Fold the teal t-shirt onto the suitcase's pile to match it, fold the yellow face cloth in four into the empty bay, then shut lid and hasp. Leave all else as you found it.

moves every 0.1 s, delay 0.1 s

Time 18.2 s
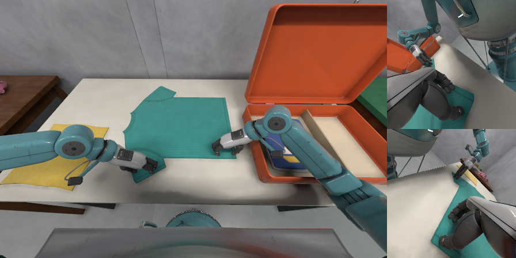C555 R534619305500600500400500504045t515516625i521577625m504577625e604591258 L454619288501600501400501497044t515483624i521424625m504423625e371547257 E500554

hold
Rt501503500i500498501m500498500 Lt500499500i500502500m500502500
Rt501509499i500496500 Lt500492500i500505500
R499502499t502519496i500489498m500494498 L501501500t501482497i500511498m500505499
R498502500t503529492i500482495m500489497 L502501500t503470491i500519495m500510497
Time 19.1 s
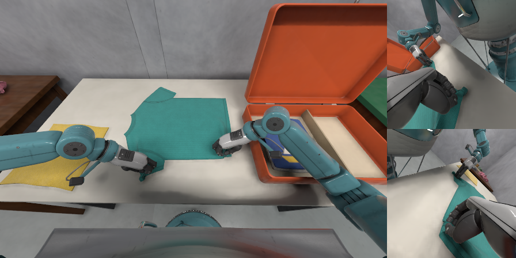C555 R533619305500600500400500504002t517545619i521560622m504563622e604592258 L455619287500600500400500497001t517455618i520441622m504437622e371547257 E500554

R498500500t499495503i500500501 Lt499505503i500501501
Rt499493502i500502501m500501501 L502500500t499507503i500499501m500499501
R498500500t499491503i500504502m500502501 Lt499510503i501495502m500499501
Rt499489503i500505502m500503501 L502500500t499512503i501493502m500498501
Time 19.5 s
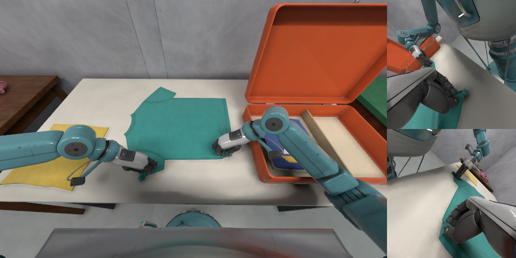C555 R532619305500600500400500504008t516538622i521560624m504563624e603592258 L456619287500600500400500497007t516461622i520441623m504437624e372547258 E500554

R498500500t499493502i500503501m500501501 Lt499508502i501496501m500500501
R498501500t500495501m500500501 L502501500t500505502i500498501
R498501500t500500501i500499501m500499501 L502501500t500500501i500500501m500501501
R498501500t500505499i500498500 L502501500t501494499i500502500m500501500
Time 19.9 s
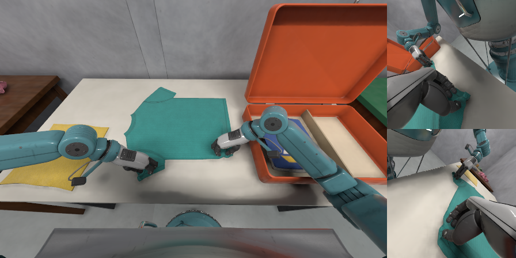C555 R531619305500600500400500504018t515531624i521563625m504563625e603592259 L456619288500600501400500497018t515470624i521437625m504437625e372547258 E500554

Rt502518495i499490497m500496498 Lt502480494i499511497m500506498
R498502500t503531487i499481492m500491496 L502501500t504468486i499519492m500510495
R498501500t504533483i499478490m500488495 L502501500t504467483i499521490m500512495
R498500500t504530483i499479490m500490496 L502500500t504471483i499520490m500509496
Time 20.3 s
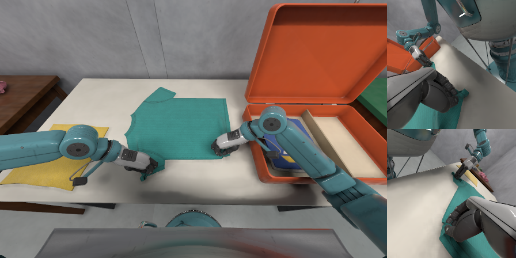C555 R530619305500600500400500504001t516542621i521557623m504559623e602592259 L457619287500600500400500497000t516457621i521444623m504443622e372548259 E500554

R498500500t505530482m501491496 L502500500t504471483i498521490m500508497
R498500501t505531482i499477489m501491496 Lt503470482i497522489m501507497
R498500500t504531482m501491496 L502500500t503469482i497523489m501507497
R498500500i498476488m500491496 Li497524489m501507497
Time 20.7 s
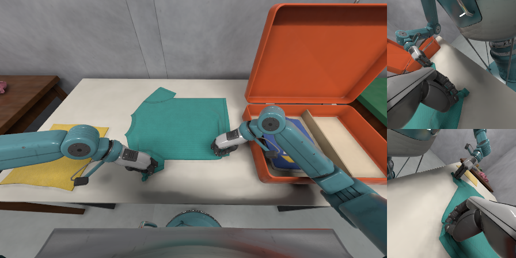C555 R530619305500600500400500504000t516544621i522557624m505556623e601592260 L458619287500600501400500497000t517456621i522443624m504447622e373548260 E500554

Rt504532481i498475488m500490496 L502500500t503469482m500508497
R499501500 Lt504468481i497525488
Rt505532481 Li498526487m500508496
Ri498474487m501490495 L500501500t504467480
Lm501508496
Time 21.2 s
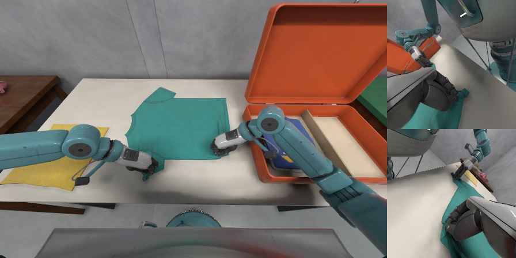C555 R529619305500600500400500505000t516544621i521557624m504555623e601593260 L458619287500600500400500497000t517456622i521443625m504448622e373548260 E500554

Rt505533480m501490495
R500501500
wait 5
R500499501 L500497501
R500497501 L500493502e500494502
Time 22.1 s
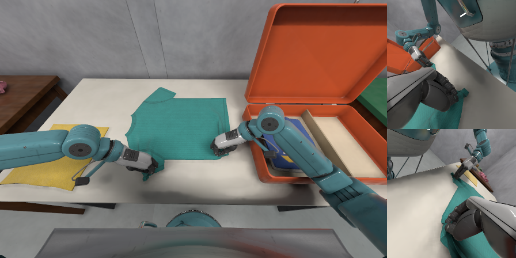C555 R529619305500600500400500505000t516544622i522557625m504555623e601593260 L458619287500600500400500497000t517456622i521443625m505448622e373548260 E500554

R500496502 L500490504
R500495502 L500489505
R500494503 L500488506
R500493503 L500486507
